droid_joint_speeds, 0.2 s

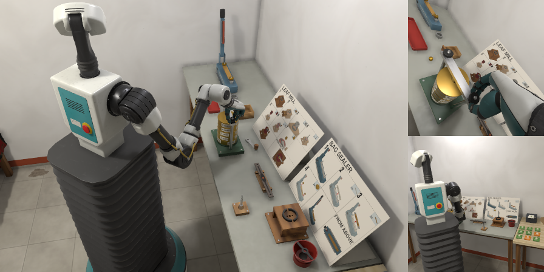R joints 18 10 111 0 -93 17, 498 -305 219, 0 1 -100, 96 -29 0, 22, tips 14 27 124, 24 64 125, 7 65 125, -9 40 61, -21 40 56. Torso joints 429. Base. Camera -682 -882 1215, 65 41 -65, 53 -85 0

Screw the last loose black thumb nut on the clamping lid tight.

[0.30, -0.61, -0.60, -1.62, -0.26, 1.39, 0.92, 0.000, 0.000, 0.000, 0.000, 0.000, 0.000, 0.000, 0.000, 0.000, -0.005, 0.000, -0.013, -0.001, 0.000, -0.005, 0.000, 0.000, 0.000, 0.00]
